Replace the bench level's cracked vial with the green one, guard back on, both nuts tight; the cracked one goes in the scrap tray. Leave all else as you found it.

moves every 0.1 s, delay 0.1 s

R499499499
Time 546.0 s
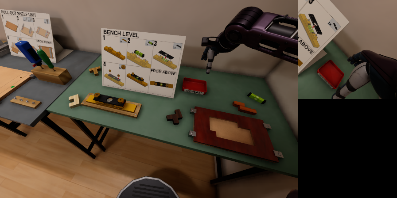C550 R561573359500600500513500599081t513490603i518589604m503590605r489590602l476588586e598531281

R499498499
R499495499e500496500
R499490499e500491500
R498485499e500485500
R498481499e500481500
R499477499e500479500
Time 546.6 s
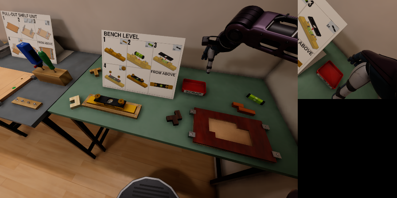C550 R561572359500600500513500599081t513490603i518589604m503590605r489590602l476588586e597530281

R499472499e500478500
R499473499e500477500
R499474499e500476500
R499477499e500477500
R499477499e500478500
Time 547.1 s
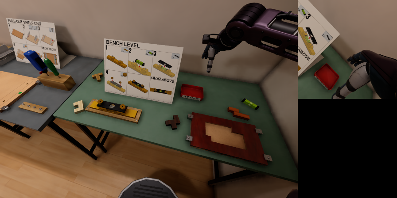C550 R561571359500600500513500599081t513490603i518589604m503590605r489590602l476588586e597531281

R499479499e500479500
R499479499e500480500
R498480499e500480500
R498479499e500480500
R499479499e500480500
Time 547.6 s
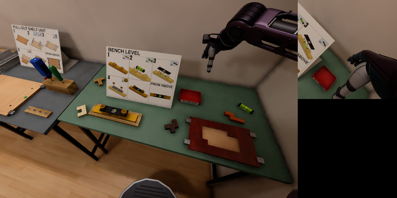C550 R561571359500600500513500599081t513490603i518589604m503590605r489590602l476588586e597529280

R499481499e501481500
R499479499e501479500
R499476499e500477500
R499476499e500478500
R498478499e500479500
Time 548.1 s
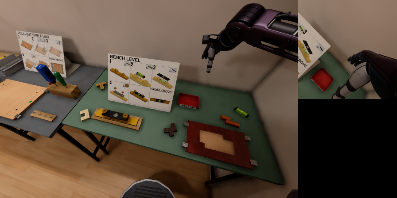C550 R561571359500600500513500599081t513490603i518589604m503590605r489590602l476588586e597529280

R498478499e500479500
R499479499e500479500
R499479499e501480500
R499477499e501478500
R498476499e500476500
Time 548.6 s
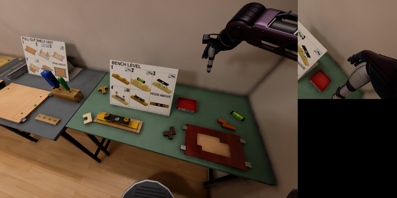C550 R561571359500600500513500599081t513490603i518589604m503590605r489590602l476588586e597530281

R498476499e500477500
R498477499e500478500
R499477499e501478500
R499477499e501477499
R499478499e501478500
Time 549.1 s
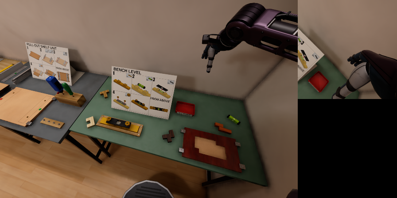C550 R561571359500600500513500599081t513490603i518589604m503590605r489590602l476588586e597530281

R499481499e501478500
R499485499e501483500
R498491499e500489500
hold
hold
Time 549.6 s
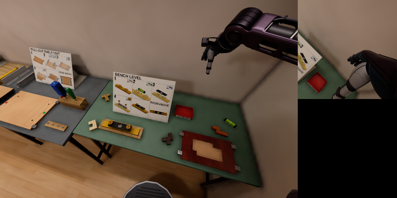C550 R561573359500600500513500599081t513490603i518589604m503590605r489590602l476588586e598531281

R499498499
hold
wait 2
B500502500
B502508501
B503518503
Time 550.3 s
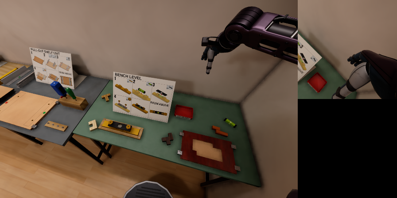C550 R560573359500600500513500599081t513490603i518589604m503590605r489590602l476588586e596531281

B505527504
B506536505
B508544507
B509551508
B510557508
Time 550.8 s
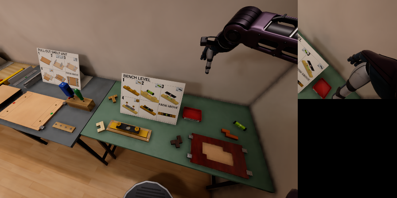C550 R560572359500600500513500599081t513490603i518589604m503590605r489590602l476588586e594531282

B511562509
B512565510
B512569510
B512569510
B512569510
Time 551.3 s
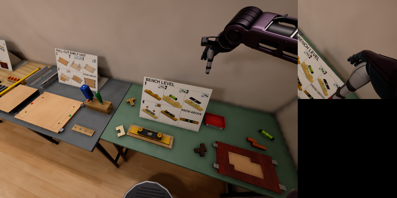C550 R560572359500600500513500599081t513490603i518589604m503590605r489590602l476588586e597531281

B511567510
B511564510
B511560509
B510555508
B508549507
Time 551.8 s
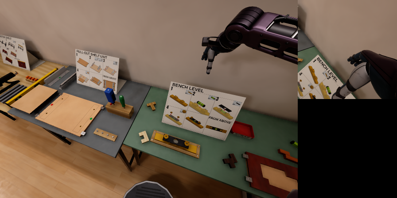C550 R561572359500600500513500599081t513490603i518589604m503590605r489590602l476588586e595531281

B507541506
B506533505
B505524504
B503514502
hold
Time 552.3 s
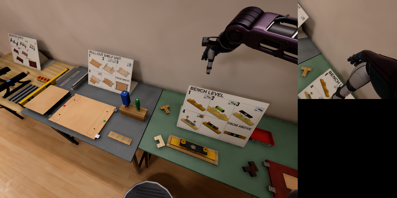C550 R561572359500600500513500599081t513490603i518589604m503590605r489590602l476588586e599531280

hold
hold
hold
hold
hold
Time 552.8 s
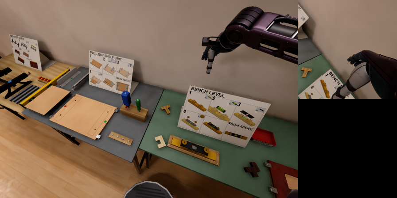C550 R561572359500600500513500599081t513490603i518589604m503590605r489590602l476588586e597531281

hold
hold
hold
hold
Ri501500500r500491501l500498501
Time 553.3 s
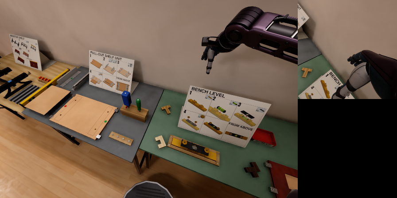C550 R561572359500600500513500599081t513490603i518589604m503590605r489590602l476588586e597531281

Rm501500500r500464495l502480506
Ri502500500m502500500r502446473l505455497
Rr502455456l506448474
Rl504466460
Rr501496480l502488467
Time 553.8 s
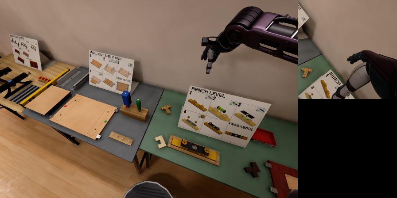C550 R561572359500600500513500599081t513490603i519589604m505590605r491537579l480544584e597531281

Rl500499487
Rt500501500i500499500m500499500r500501495l500501495
R497512492500501500500t500512501i500485501m500488500
R495533482500504500500
R494552472500506500500t500514501i500487500m500488500
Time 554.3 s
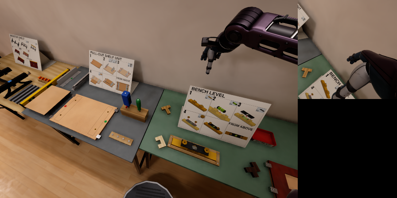C550 R560576357500600500514500599074t513496604i520581606m505583605r492534556l482533550e599533279

R494561466500506500500t500512500i500489500m500488500
R493566464500506500500t500506500i500495500m500489500e511526493
R492568463500506500500t500506500i500495500m500495500e506528497
R492567464500506500500t500501500i500499500
R492568463500506500500t500512499i500494500m500496499r500500499
